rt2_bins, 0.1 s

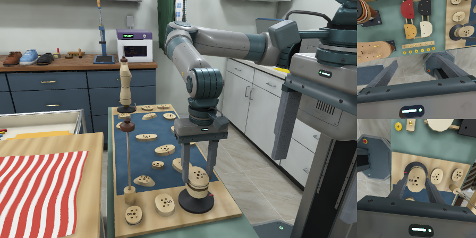R 532 64 102, 0 0 -100, 100 0 0, 58. L 474 352 298, 0 0 -100, 0 -100 0, 128. Base. Camera 741 579 509, -25 -88 -40, -96 26 3

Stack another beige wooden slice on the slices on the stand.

0 128 128 127 128 128 127 149 128 128 128 128 128 128 0 128 128 128
